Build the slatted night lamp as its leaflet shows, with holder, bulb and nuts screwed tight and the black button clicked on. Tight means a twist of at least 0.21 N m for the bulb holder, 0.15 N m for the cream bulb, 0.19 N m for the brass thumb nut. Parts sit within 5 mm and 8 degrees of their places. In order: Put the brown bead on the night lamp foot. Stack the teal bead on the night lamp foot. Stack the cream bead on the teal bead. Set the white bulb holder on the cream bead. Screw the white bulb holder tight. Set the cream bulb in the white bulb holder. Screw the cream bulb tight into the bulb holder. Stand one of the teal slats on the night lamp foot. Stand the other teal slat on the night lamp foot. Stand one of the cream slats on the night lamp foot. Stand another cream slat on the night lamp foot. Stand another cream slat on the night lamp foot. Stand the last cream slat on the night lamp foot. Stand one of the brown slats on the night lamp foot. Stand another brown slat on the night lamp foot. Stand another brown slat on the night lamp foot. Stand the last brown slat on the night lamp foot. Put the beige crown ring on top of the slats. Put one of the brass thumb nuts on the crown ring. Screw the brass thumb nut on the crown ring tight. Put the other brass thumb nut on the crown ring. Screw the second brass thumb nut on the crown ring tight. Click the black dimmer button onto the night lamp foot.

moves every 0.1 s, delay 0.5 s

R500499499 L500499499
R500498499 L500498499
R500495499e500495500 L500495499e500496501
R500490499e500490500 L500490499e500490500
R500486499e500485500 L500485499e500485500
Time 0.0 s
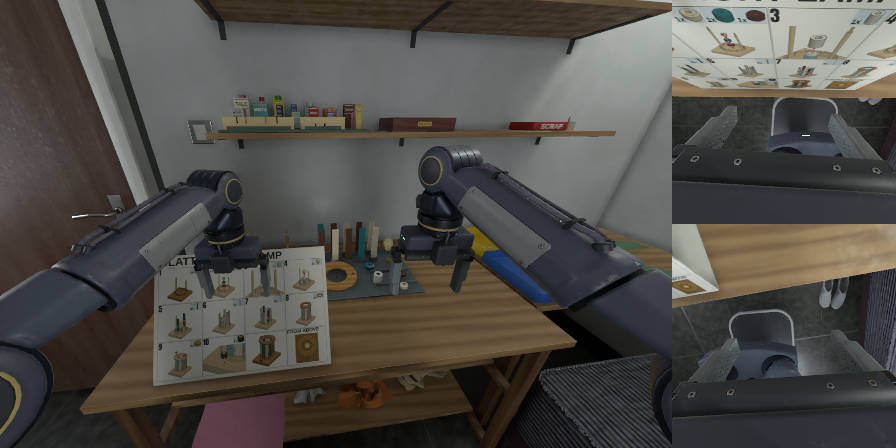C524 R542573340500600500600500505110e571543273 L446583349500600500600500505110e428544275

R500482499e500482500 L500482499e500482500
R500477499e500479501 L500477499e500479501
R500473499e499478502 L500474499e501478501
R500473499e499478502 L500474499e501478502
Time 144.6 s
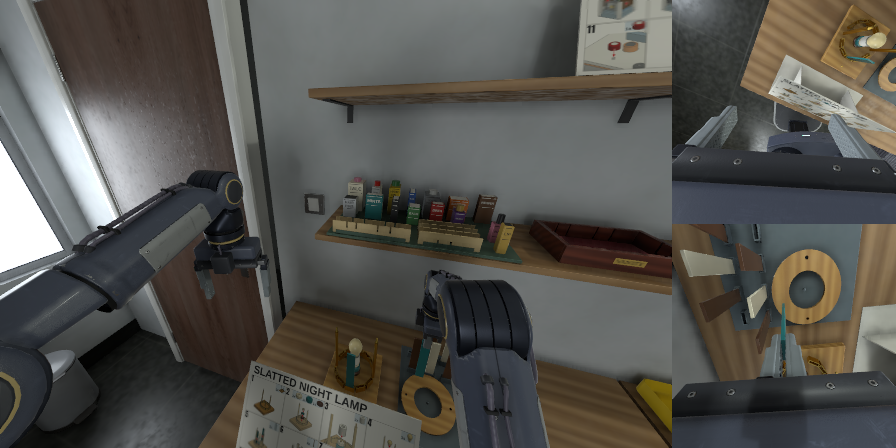C524 R563655376500600500468500405004e544558311 L446584349500600500600500505110e428544275

R469499541
R468497532
R467494521
R467490503
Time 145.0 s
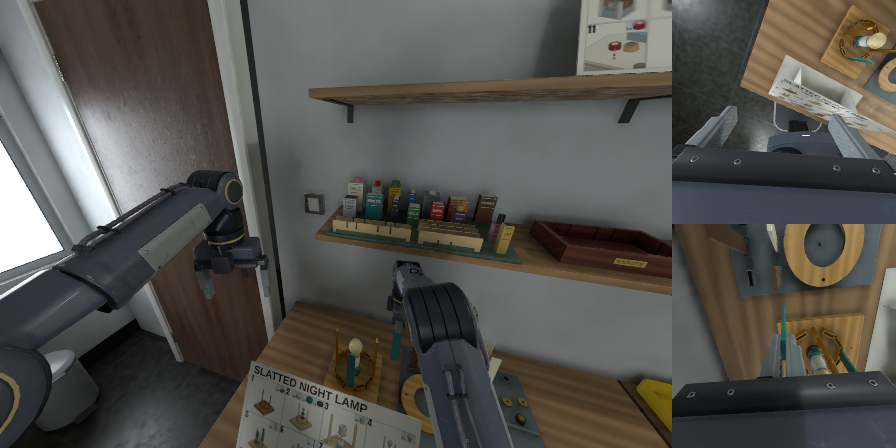C524 R548657393501600500469500405004e537570320 L446584349500600500600500505110e428544275

R467489488
R472489479
R479492476
R487500481
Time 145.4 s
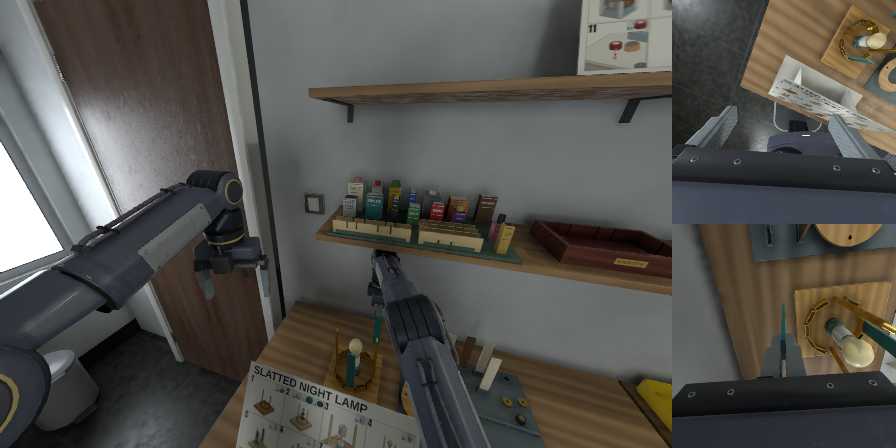C524 R532655407501600500469500405004e533585329 L446584349500600500600500505110e428544275

R494507488
R499507494
hold
hold
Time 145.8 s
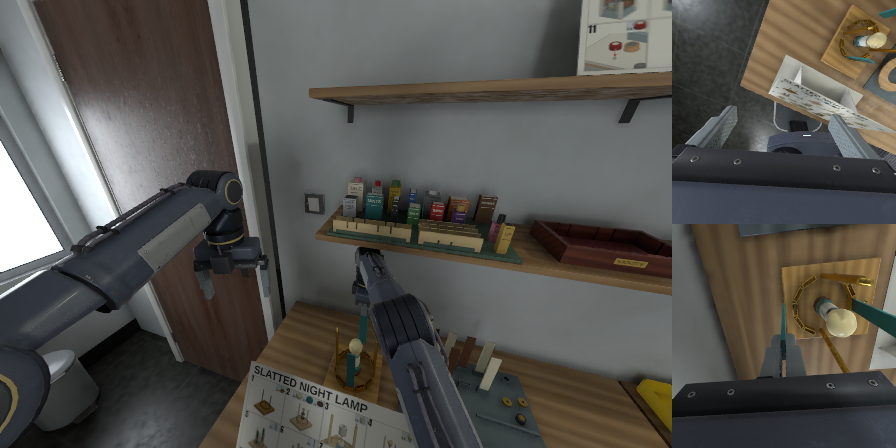C524 R522652400500600500469501405004e527577323 L446584349500600500600500505110e428544275

R500499499
hold
R500501499
R501502499
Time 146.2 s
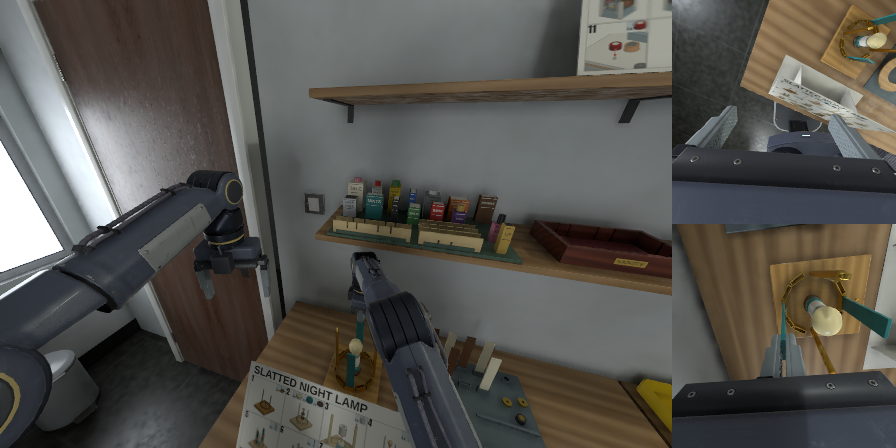C524 R520654397500600500469500405004e525575321 L446584349500600500600500505110e428544275

R501503499
R500504499
R500504499
R500504499
R501504499
R501505499
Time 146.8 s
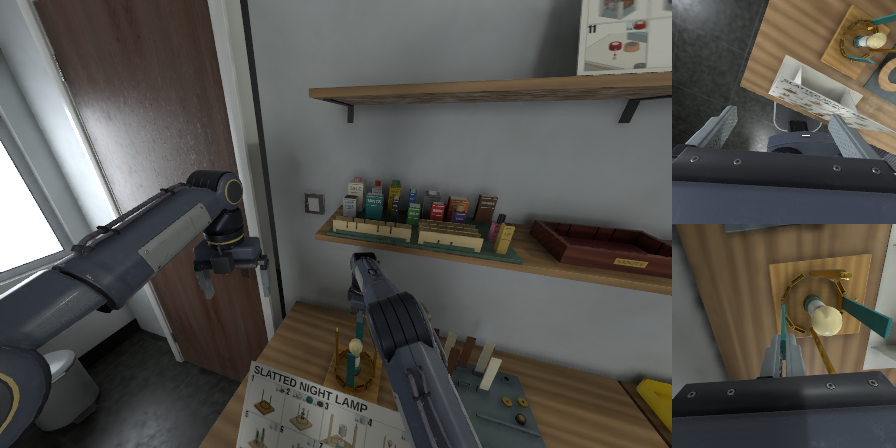C524 R520655397500600500469500405004e525575321 L446584349500600500600500505110e428544275

R500505499
R500504499
R500504499
R501505499
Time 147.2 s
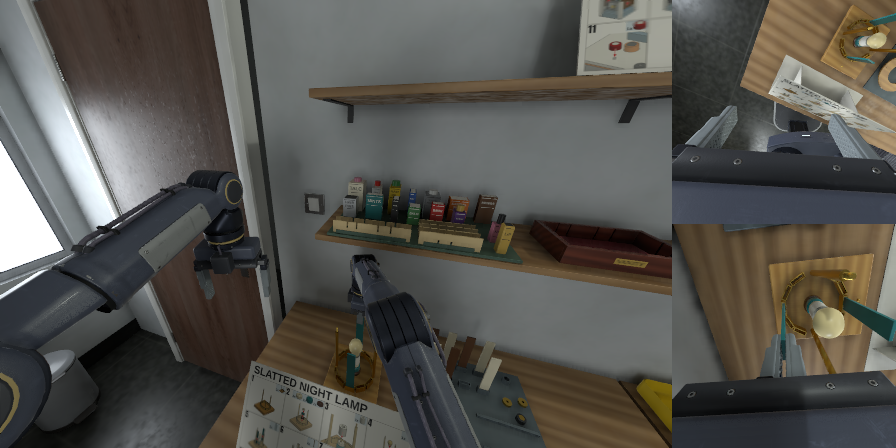C524 R520657397500600500469500405004e525576322 L446584349500600500600500505110e428544275

R501505499
R500504499
R500502499
hold
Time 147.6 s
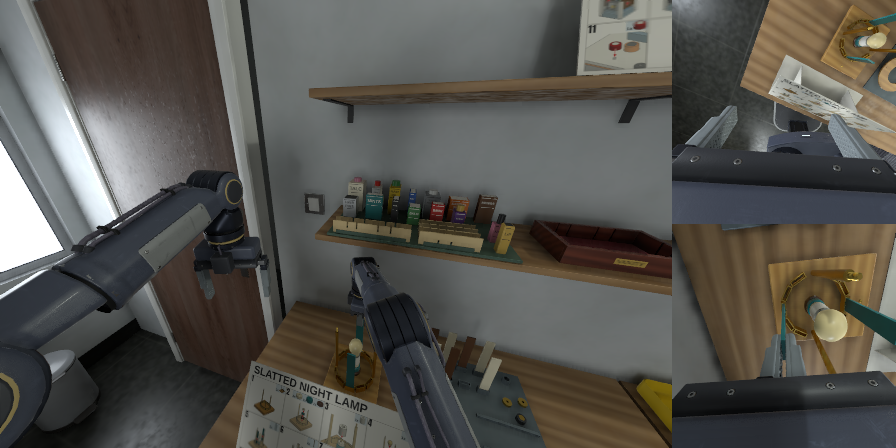C524 R520659397500600500469500405004e524577322 L446584349500600500600500505110e428544275

hold
hold
hold
R501499499
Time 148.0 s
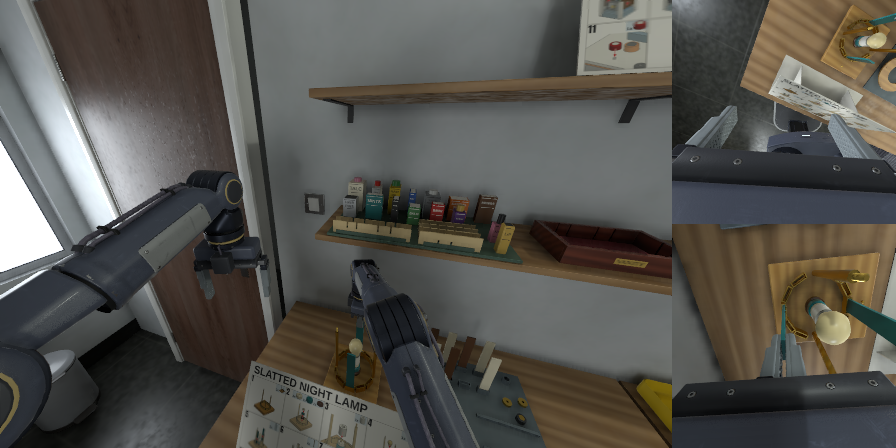C524 R520662397500600500469500405004e524578323 L446584349500600500600500505110e428544275

hold
hold
R501500499500499500514
R501500499500499500513
R501499499500500500500
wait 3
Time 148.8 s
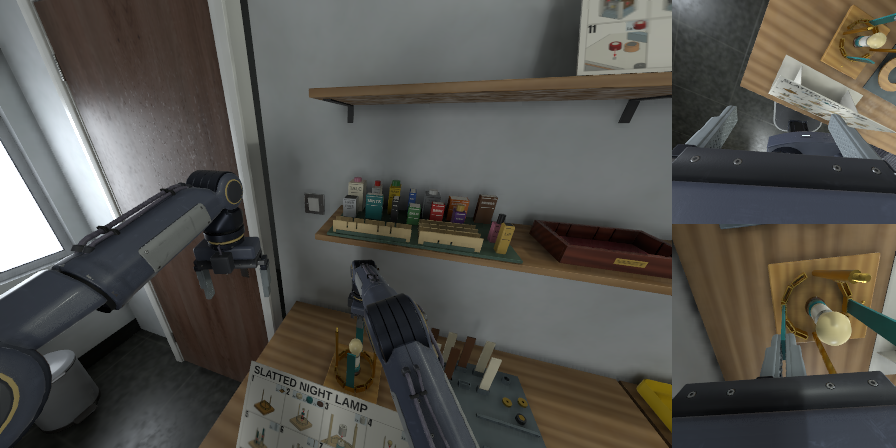C524 R521662397500600500470500405004e524578323 L446584349500600500600500505110e428544275

R500493498
R501482498
R505477495
R511482489
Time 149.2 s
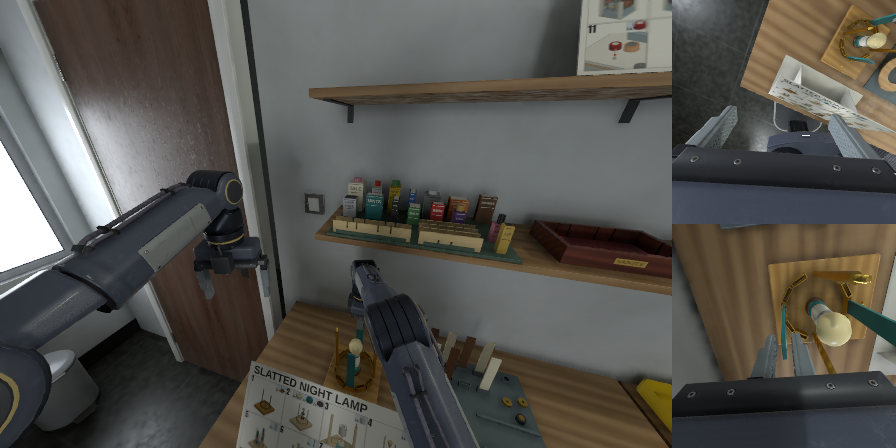C524 R521662397500600500470500405017e525578323 L446584349500600500600500505110e428544275

R522491482500500500507
R534497477e511479487
R542501474e515479487
R546501472e519479486
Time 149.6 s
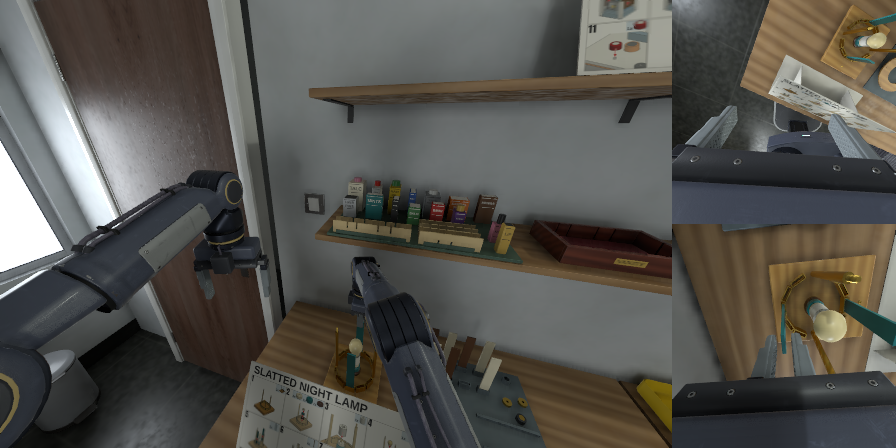C524 R521656397500600500470500405017e525575321 L446584349500600500600500505110e428544275

R547502470
R544505468
R543507470
R545506475
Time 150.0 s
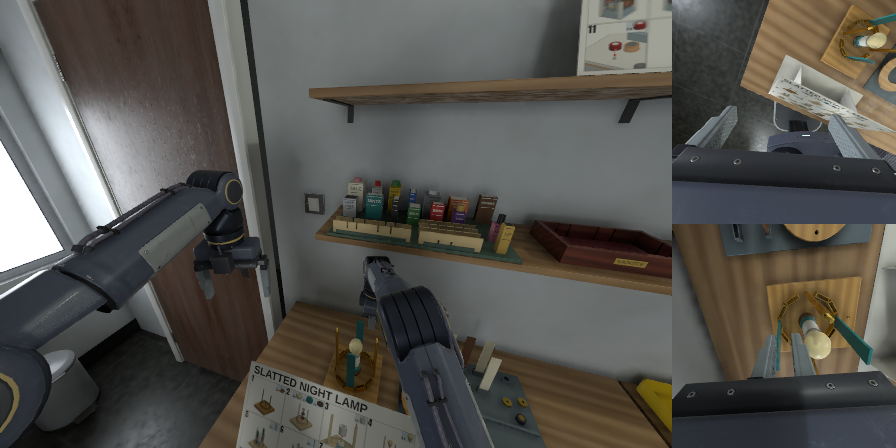C524 R534654388500600500470500405024e530566315 L446584349500600500600500505110e428544275

R545503487
R548499501
R546496510
R538495514
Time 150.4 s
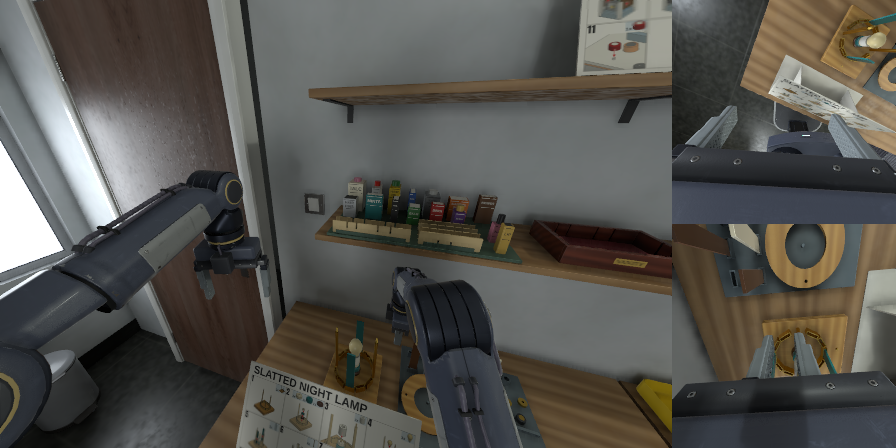C524 R553657376500600500470500405024e539558309 L446584349500600500600500505110e428544275

R528499512
R518505509
R509507505
R503504501500501500500
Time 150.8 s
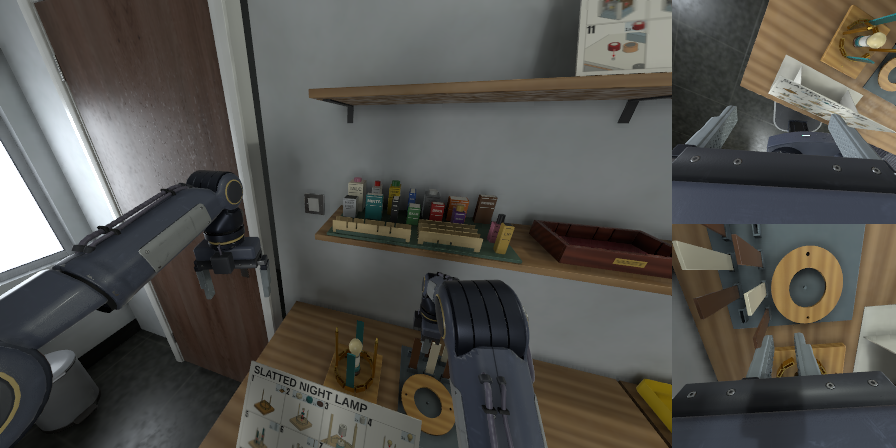C524 R572657375500600500470500405024e549559311 L446584349500600500600500505110e428544275

hold
hold
hold
hold
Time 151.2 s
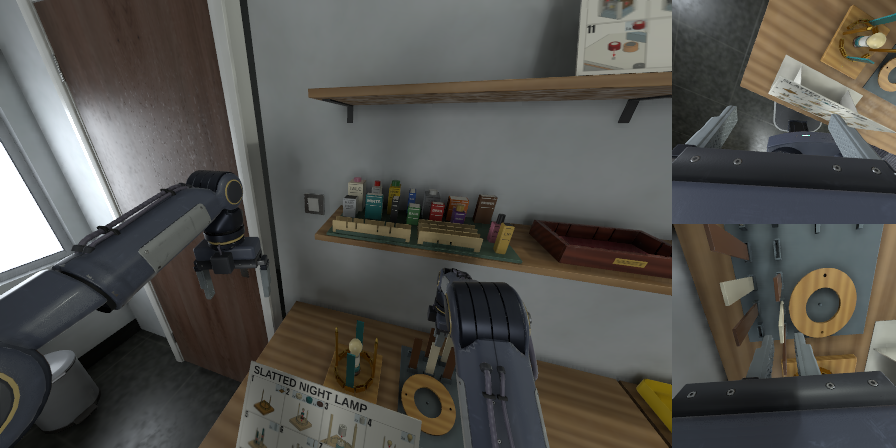C524 R581658379500600500470500405024e553563315 L446584349500600500600500505110e428544275

R500508499500499500500
R500517500
R500519500
R499514499500499500476
R499507499
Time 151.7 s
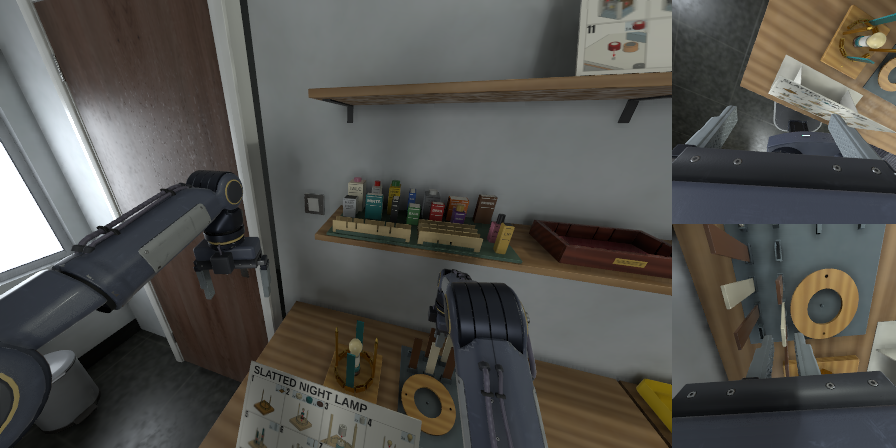C524 R581659379500600500469500405024e553563315 L446584349500600500600500505110e428544275

R500502499501500500500
R500500499
hold
hold
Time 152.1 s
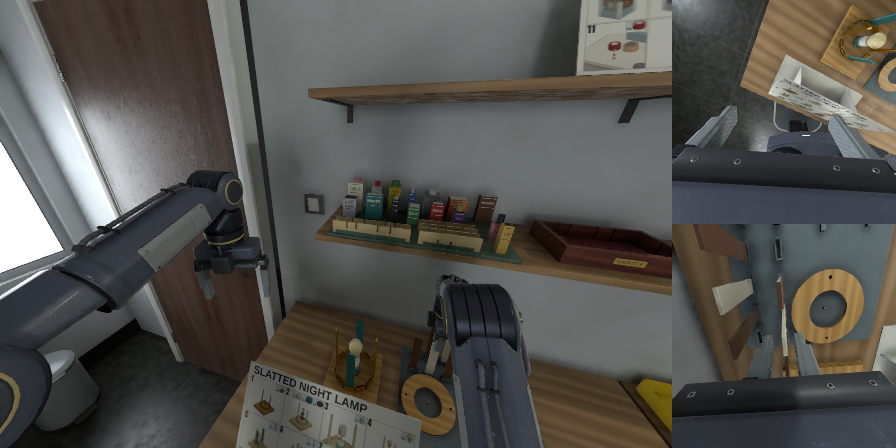C524 R581666379500600499470499405024e553566318 L446584349500600500600500505110e428544275

hold
hold
hold
R500486499
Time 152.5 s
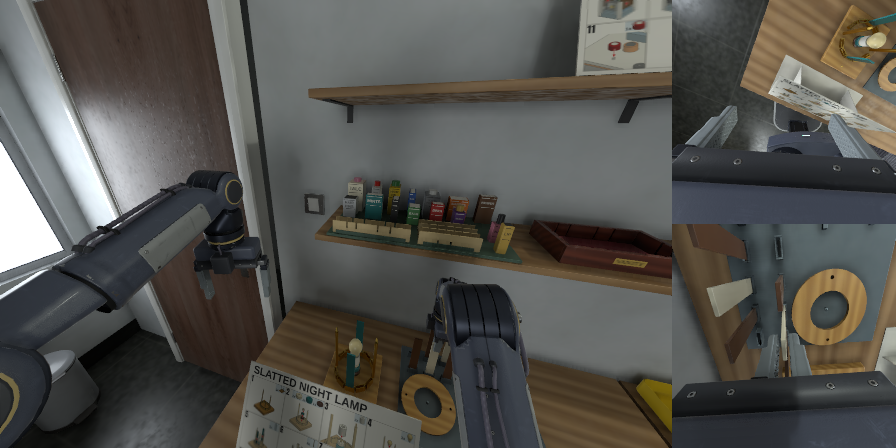C524 R581666379500600500470500405005e554566318 L446584349500600500600500505110e428544275

R499474498500499500500
R494473493500492500500
R487482487500485500500
R483488482500482500500
R480492480500482500500
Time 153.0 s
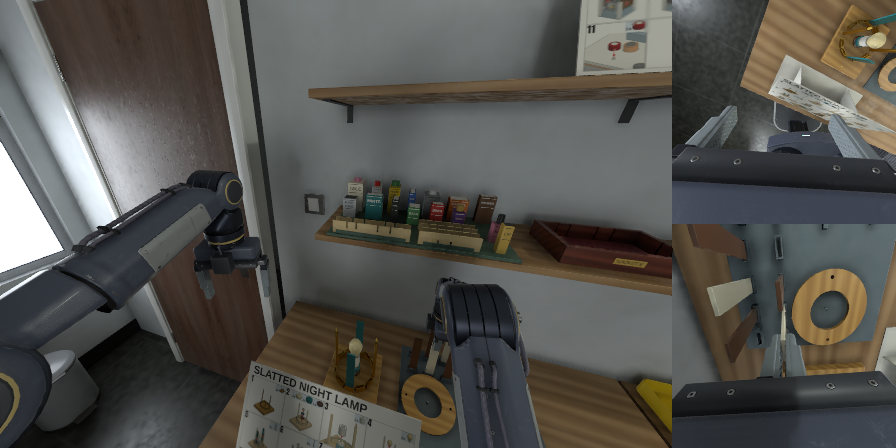C524 R581666379500600500470500405004e553566317 L446584349500600500600500505110e428544275

R479494479500481500500
R478494480499481500500
R478493482499481500500
R478493484500481500500
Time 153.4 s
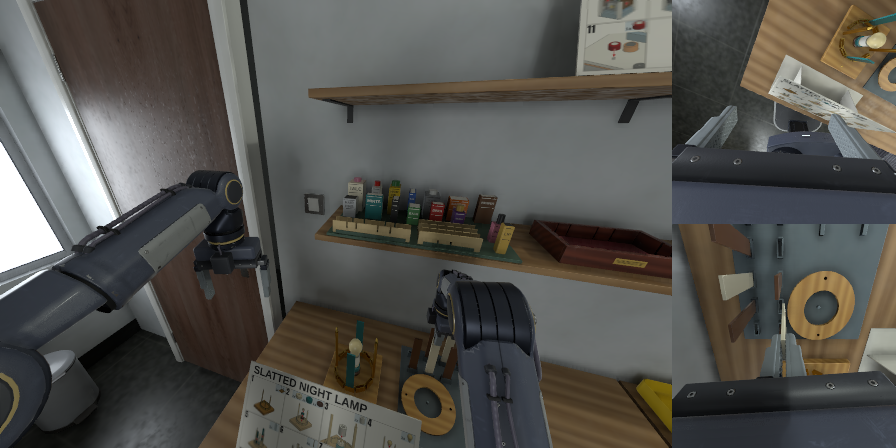C524 R578657376500600501484501401004e553559310 L446584349500600500600500505110e428544275

R478492486500481500500
R477491488500481500500
R477490490500481500500
R477490491500481500500
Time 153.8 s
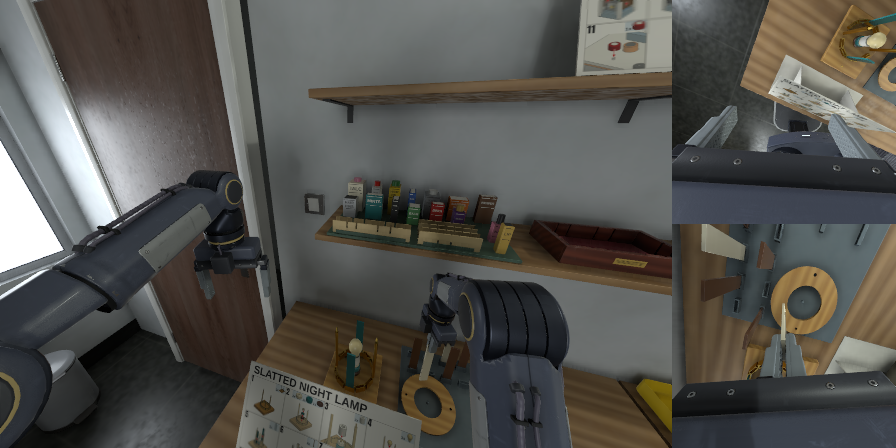C524 R569654368500600500512500401004e552552303 L446584349500600500600500505110e428544275

R476490490499481500500
R477490490499481500500
R476490490500481500500
R477491491500481500500
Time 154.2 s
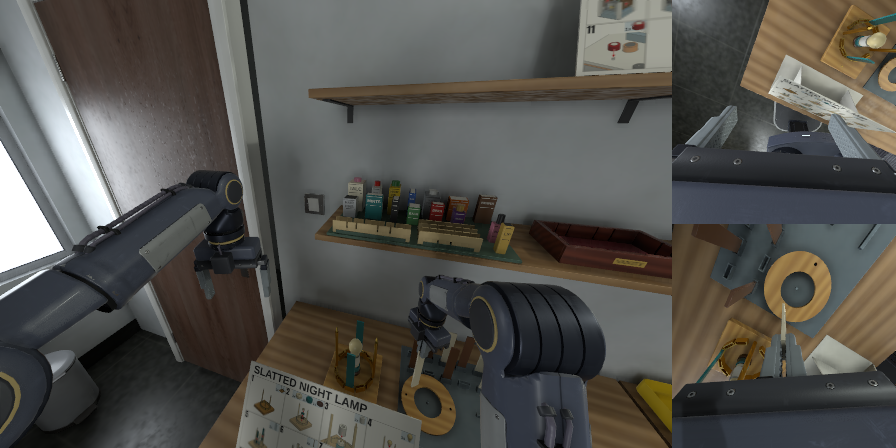C524 R558650362500600500543500410004e552548296 L446584349500600500600500505110e428544275

R476491492500481501500
R477491493500481501500
R477491493500481500500
R476491493500481500500
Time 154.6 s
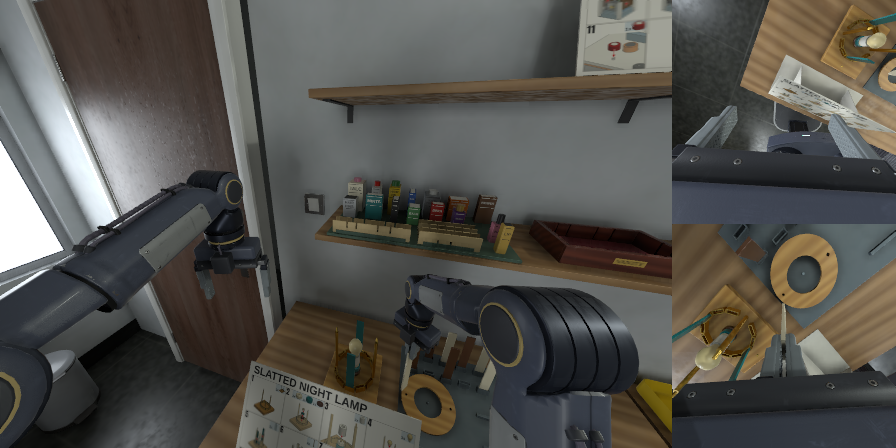C524 R549647359500600500564500423004e552546292 L446584349500600500600500505110e428544275

R475491493500481500500
R476491494500481500500
R475492495500481500500
R474492496500481500500
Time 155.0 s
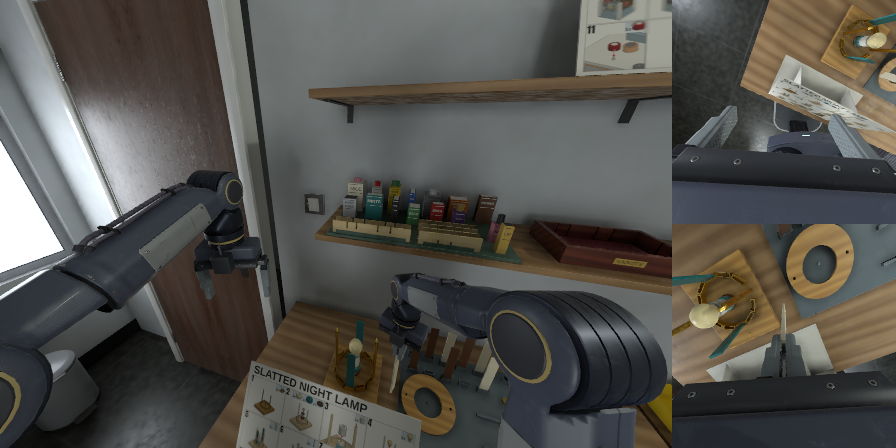C524 R539643356500600500582500443004e552545289 L446584349500600500600500505110e428544275

R472493497500481500500
R472494498500481500500
R472496501500481501500
R473498504500481501500e485504509
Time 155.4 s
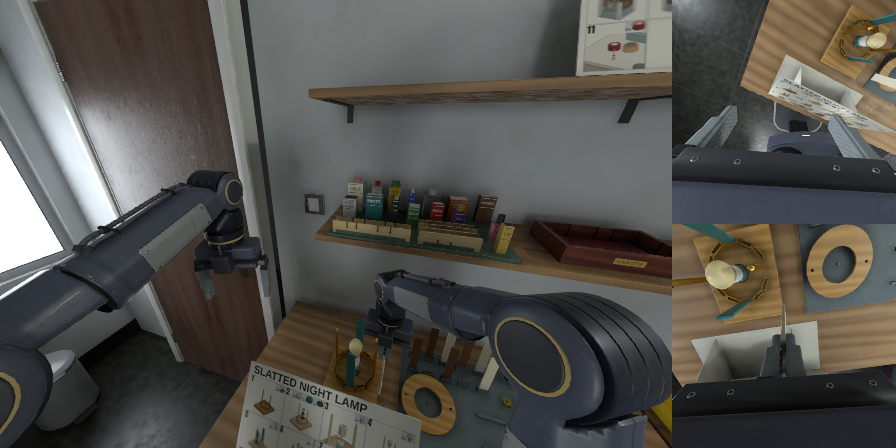C524 R529640354500600500595500469004e550544288 L446584349500600500600500505110e428544275

R473500508500481500500e483506513
R474503511500481500500
R476507515500481500500
R480510517501481500500
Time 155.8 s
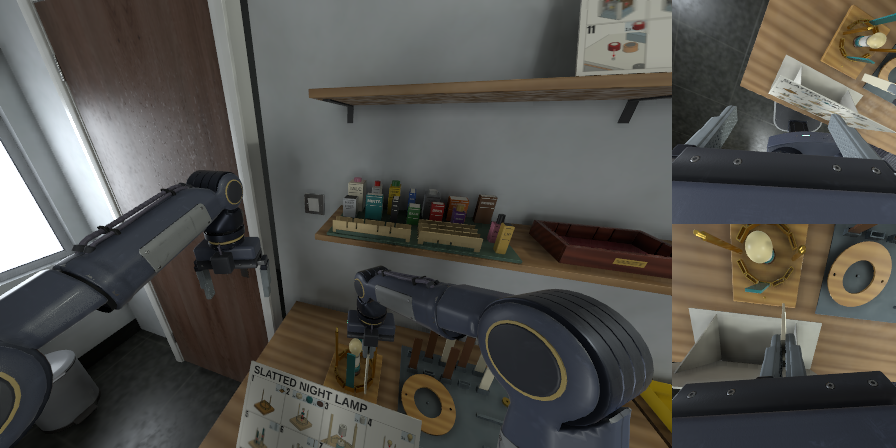C524 R517637353500600500600500497004e547545290 L446584349500600500600500505110e428544275

R486514519501481501500
R493517519500481501500
R500521518500481500500
R505523515501482500500
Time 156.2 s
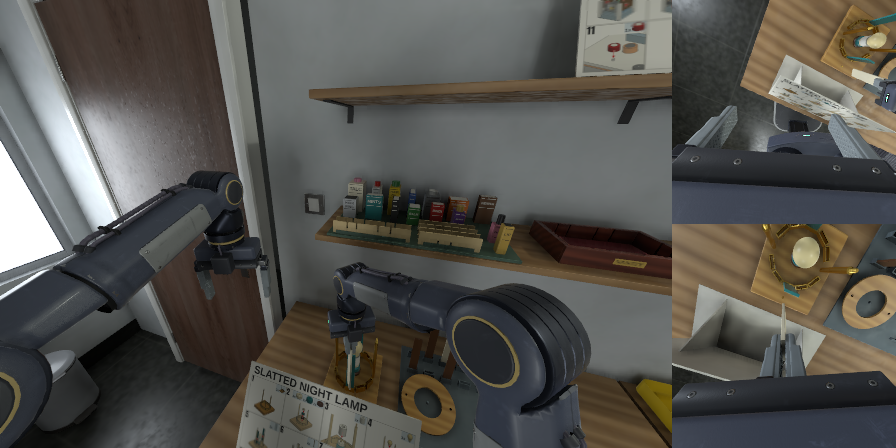C524 R505639358500600499596500528004e540549296 L446584349500600500600500505110e428544275

R505522510501485501500
R505521506501489500500
R503513502500494500500
hold
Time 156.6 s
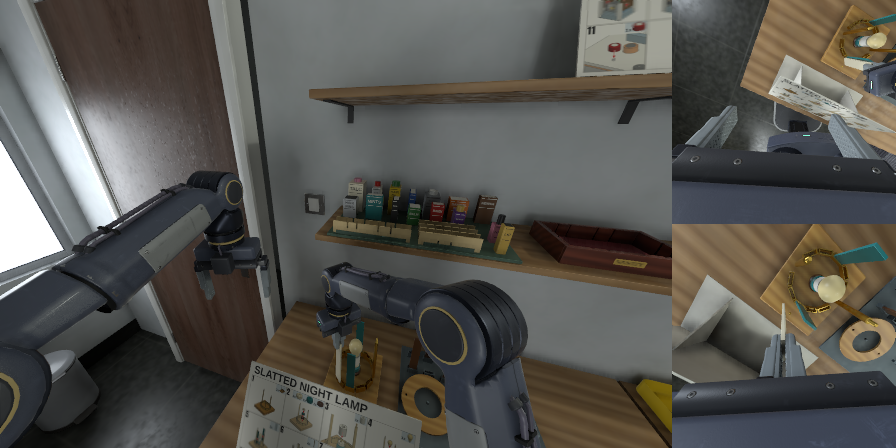C524 R501646367500600499584500554004e537555305 L446584349500600500600500505110e428544275

R500499499
hold
hold
R502500501
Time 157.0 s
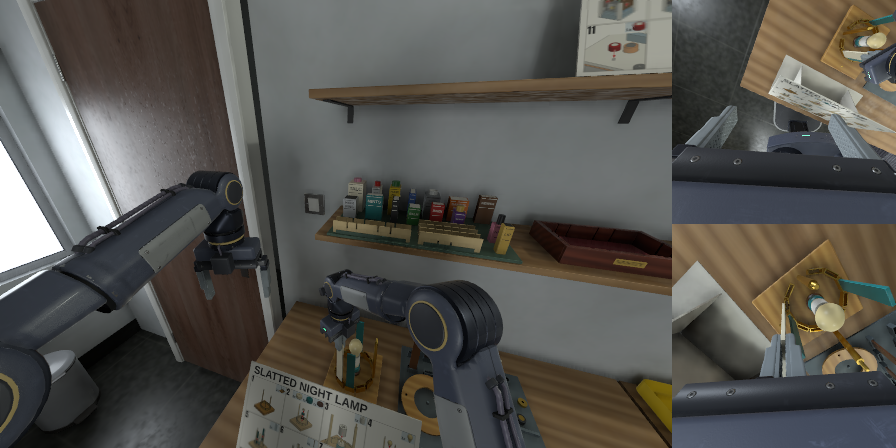C524 R502654370500600500574500567004e538559310 L446584349500600500600500505110e428544275

R503501502
R503503502
R502503500
R501504499
R500504499
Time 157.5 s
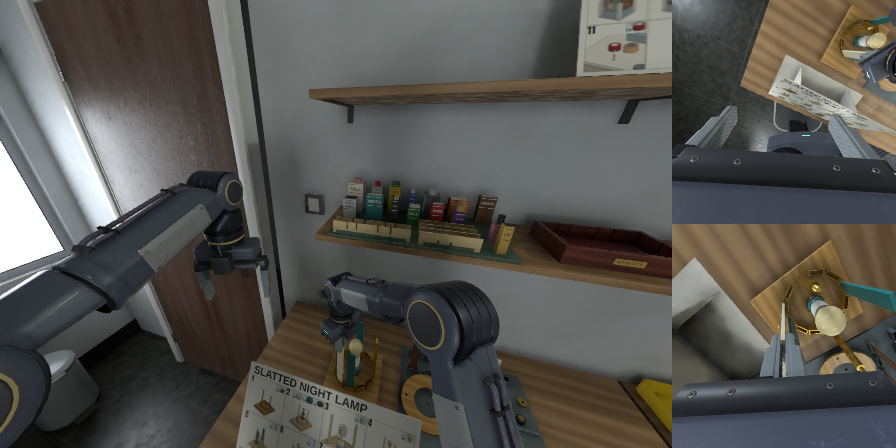C524 R502655370500600500574500567004e538559310 L446584349500600500600500505110e428544275

R500504499
R500504499
R501505499
R501505499
